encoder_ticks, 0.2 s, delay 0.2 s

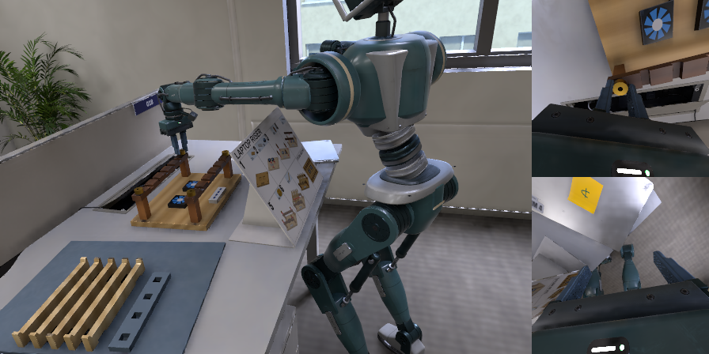R joints 89 44 -81 130 -85 97 -94, 326 -133 209, 0 0 -100, 0 -100 0, 110. L joints 90 34 -101 43 99 -82 -164, 615 365 127, 0 -1 -100, -15 99 -1, 25. Torso joints 354. Base. Camera -602 930 605, 71 -55 -43, -64 -76 -9
3060,2544,1131,3524,1081,3153,984,110,3069,2438,894,2534,3171,1118,186,25,354,0,0,2048

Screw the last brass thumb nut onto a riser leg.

3060,2544,1131,3525,1081,3153,984,110,3065,2439,902,2539,3161,1117,402,40,354,0,0,2048
